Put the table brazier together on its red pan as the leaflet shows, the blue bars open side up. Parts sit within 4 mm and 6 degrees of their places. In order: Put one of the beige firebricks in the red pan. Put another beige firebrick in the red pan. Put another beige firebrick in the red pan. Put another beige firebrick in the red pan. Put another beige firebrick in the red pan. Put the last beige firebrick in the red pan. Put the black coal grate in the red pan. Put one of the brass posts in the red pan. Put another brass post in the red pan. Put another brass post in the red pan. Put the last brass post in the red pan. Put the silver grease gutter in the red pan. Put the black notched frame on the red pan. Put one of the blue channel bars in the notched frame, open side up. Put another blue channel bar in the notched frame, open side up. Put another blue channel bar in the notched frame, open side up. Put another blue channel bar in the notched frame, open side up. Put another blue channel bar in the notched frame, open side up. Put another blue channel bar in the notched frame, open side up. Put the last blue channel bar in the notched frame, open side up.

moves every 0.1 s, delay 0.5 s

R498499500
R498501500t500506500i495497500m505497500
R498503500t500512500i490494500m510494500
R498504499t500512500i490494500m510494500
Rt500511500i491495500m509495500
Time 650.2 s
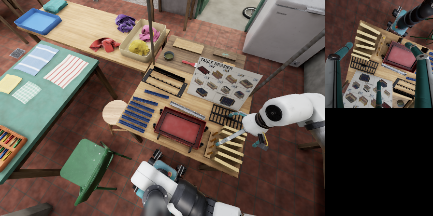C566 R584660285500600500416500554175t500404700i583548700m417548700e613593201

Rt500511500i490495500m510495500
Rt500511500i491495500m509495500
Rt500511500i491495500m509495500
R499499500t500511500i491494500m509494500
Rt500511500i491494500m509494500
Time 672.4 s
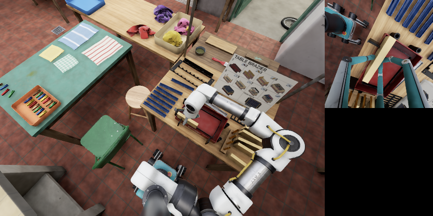C566 R542711323506600506557491582012t500482699i504509696m496509696e609629268

hold
hold
hold
hold
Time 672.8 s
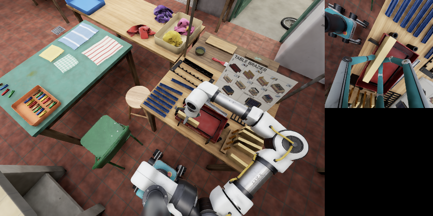C566 R542709323506600506557491582012t500482699i504509696m496509696e609626266

R498499499
hold
hold
hold
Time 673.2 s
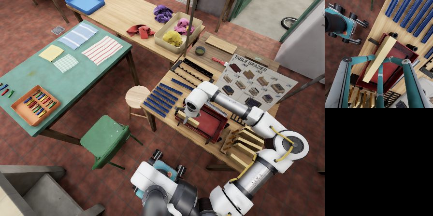C566 R542709323506600507557491582012t500482699i504509696m496509696e609626266

hold
R500500504497499503500t500523491i487487493
R502504507495499506500
R502509507495499506500
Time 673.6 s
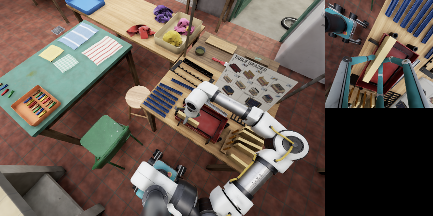C566 R542709322506600507557491582012t500482699i504509696m496509696e609626267

R501512505
R499513502
R498514500500500501500
R498514499
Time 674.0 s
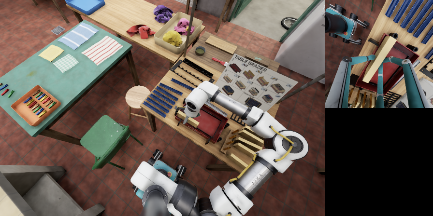C566 R542710323504600504557494582012t500482698i504509696m496509696e609628267

R498514497
R496512496
R495511495
R495511495
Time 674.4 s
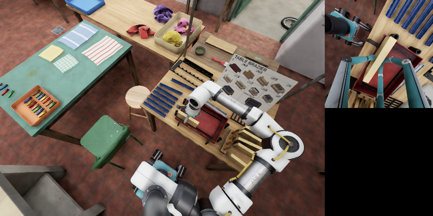C566 R542714324500600502556499583013t500482698i504510696m496509696e610632267

R497512497e500505501
R499513499
R500513501
R500510501
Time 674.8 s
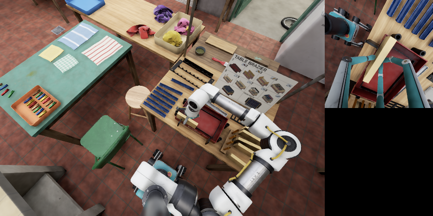C566 R541719324500600502557499582013t500482698i504510696m496510696e610635268

hold
hold
hold
R499499500t500517494i490490495m509489495
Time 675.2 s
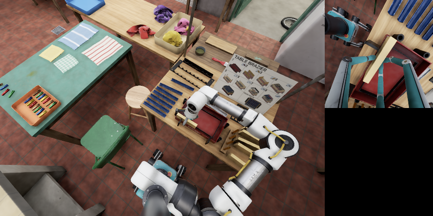C566 R542724324500600502557499582013t500483698i504510696m495510696e611637269

Rt500506499i496496499m503496499
Rt500499500i501500500m499500500
Rt500499500i501500500m499501500
Rt500499500i502501500m499501500
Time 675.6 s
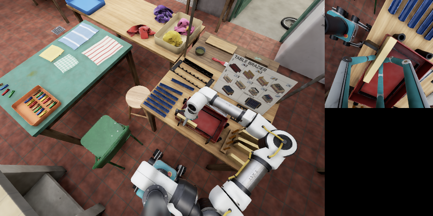C566 R542726324500600502557499582013t500483698i504510696m495510696e611638269

Rt500499499i502501500m498501500
Rt500495500i507503501m493503501
Rt500490500i514504502m487504502
Rt500492501i514503502m487502502
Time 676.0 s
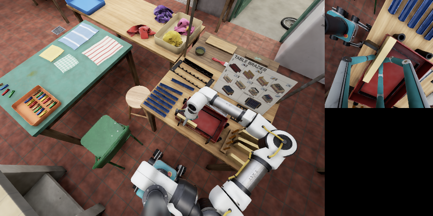C566 R542726324500600502557499582017t500480699i505511697m493511697e611638269

R498499499t500497501i511501502m490501502
R498498499t500501501
R498489499i503499500m497500500
R499477499
R501460498i501500500m499500500
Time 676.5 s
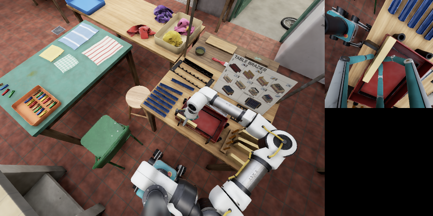C566 R542726324500600502557499582034t500472699i516514698m484514698e611638269

R505448494
R517445485
R529450475499501500500e522477462
R540460466499502500500
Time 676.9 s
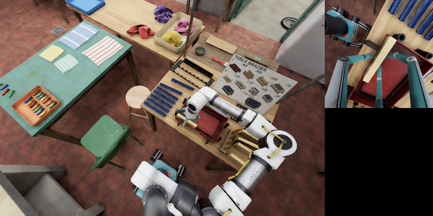C566 R542725324500600502557499582043t500471700i524514699m476514699e611637269

R546469460
R550479457499502500500
R552486455499502499500
R553491455499502499500e529508434
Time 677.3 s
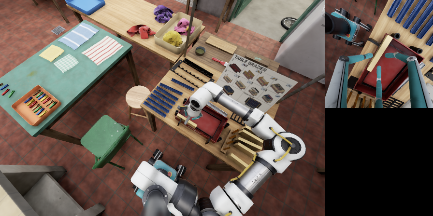C566 R545709322500600502557499582044t500471700i524514699m476515699e615630262

R553494454499502499500e526509430
R553497454e522512429
R553500454499502500500e518515427
R553503455
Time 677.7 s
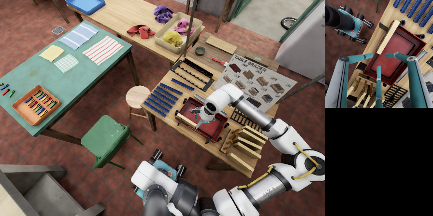C566 R561700310499600502558499581044t500471700i524514699m476515699e625629243

R553505455499502500500
R553508455499502499500
R552510455499502499500
R551512455499502499500
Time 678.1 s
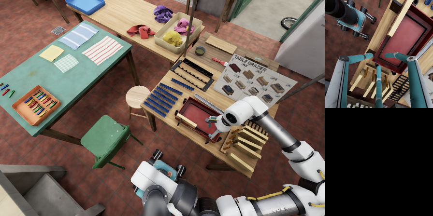C566 R578698295500600501560499580044t500471700i524514699m476515699e632631221

R551515456
R550519457499502499500
R548524458
R541529465
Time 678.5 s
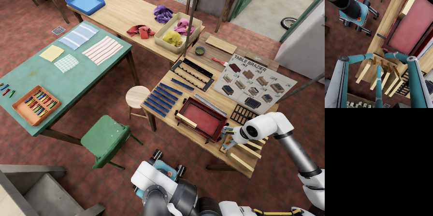C566 R595700281499600501562500579044t500471700i524514699m476515699e634639198

R532533472500501499500
R519535483
R509532491
R502522497
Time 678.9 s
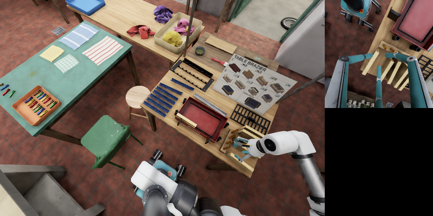C566 R612706267499600500563500578044t500471700i524514699m476515699e632647179

hold
hold
hold
hold
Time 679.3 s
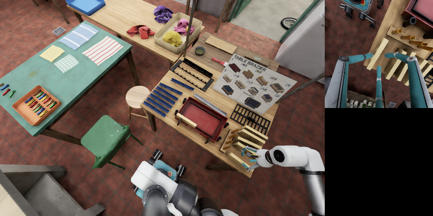C566 R622717258500600500564500577044t500471700i524514699m476515699e628652170

hold
hold
hold
R499498500
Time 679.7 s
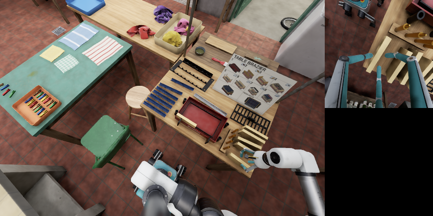C566 R623721258500600500564500577044t500471700i524514699m476515699e628653169

hold
hold
R499507500
R499516501499501501500
R499523500
R499522500
R498515500
R498508500
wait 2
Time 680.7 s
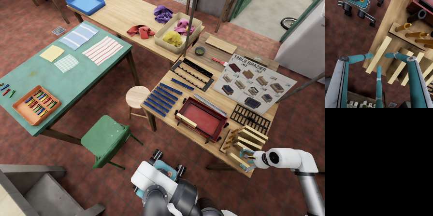C566 R623724258500600500564500577044t500471700i524514699m476515699e629653170

hold
hold
Rt500506500i495497500m504497500
Rt500512500i491494500m509494500
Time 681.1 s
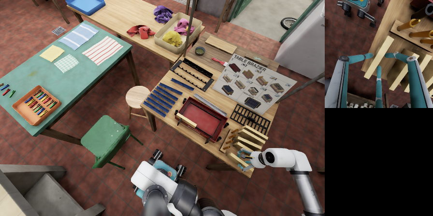C566 R623729258499600499565501576044t500471700i524514699m476515699e629654170

Rt500513500i490494500m510494500
Rt500501500i496498500m509495500
Ri501500500m505497500
Rt500508497i495496498m504497498
Rt500517495i484490494m514491494
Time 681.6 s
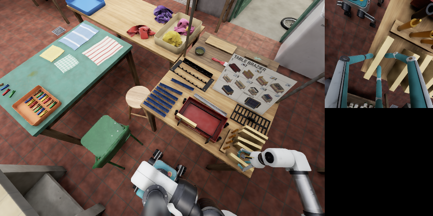C566 R623730258499600499565501576033t500478700i520511699m480512699e629654170

Rt500525492i475485489m523486489
R499492500t500526491i476483489m524483488
R499481500t500526491i484483492m516483491
R499464500t500525491i487483492m512482492
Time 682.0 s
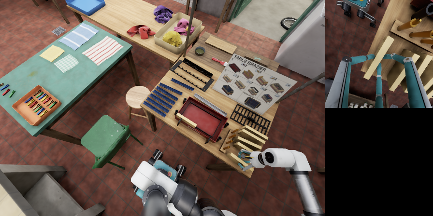C566 R623730258499600499565501576024t500479700i516509699m486509700e628654170

R498447500i488482492
R495434503m511481493
R490429507500499500500i489481493
R480432516m510480493
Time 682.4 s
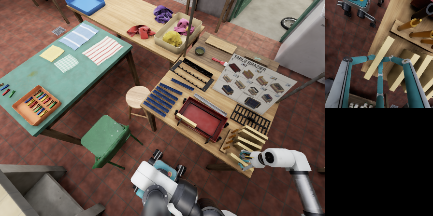C566 R623728258499600499565501576013t500482699i506509697m495509697e628654170

R469441526500498500500
R459454536499498500500t500526490i490481492m509480492e509468546
R452466543499497500500t500526491i482485490m517486490e509466553
R448477547e506467559
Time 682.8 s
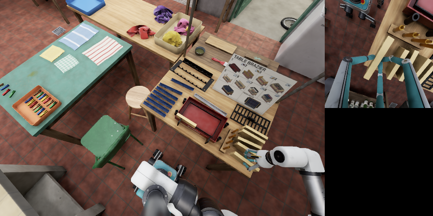C566 R622710259499600500565501576012t500481700i506508697m495508697e629651172

R445487548499497500500e504473560
R445497549t500525491m516484491e501479563
R445505549500497501500e497485565
R445512548500497501500e495489563
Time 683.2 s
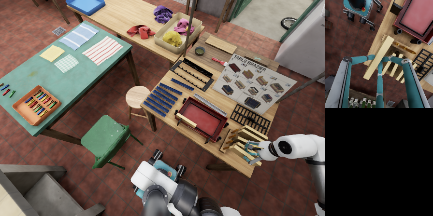C566 R611695269499600499563501578012t500481700i506508697m495508697e632642186

R447520546e492493562
R453527541500498501500
R461534533
R472536524
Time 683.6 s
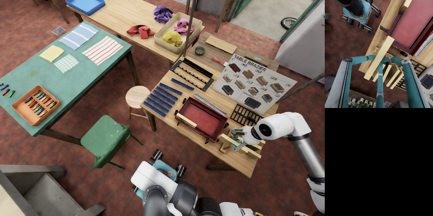C566 R594693285499600498560502580012t500481699i505509697m496509697e633633208

R482535514501499500500
R490527507
R495516502i483483490m515483491
hold
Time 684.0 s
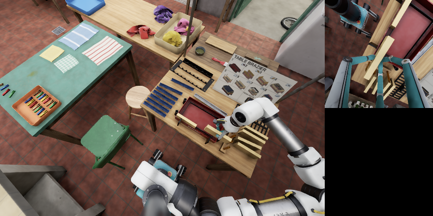C566 R579701298499600497558503581012t500481699i505509697m496509697e631632228

hold
hold
hold
R498499499499500501500
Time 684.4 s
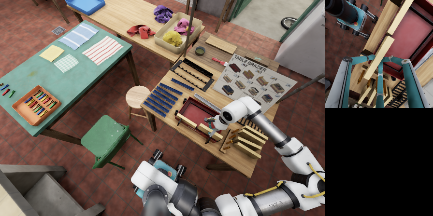C566 R575712302499600498558502582012t500481699i505508697m496508697e630636234

R497501500499501502500
R496505501499501502500
R494509502
R493511501
R494512499e500505502
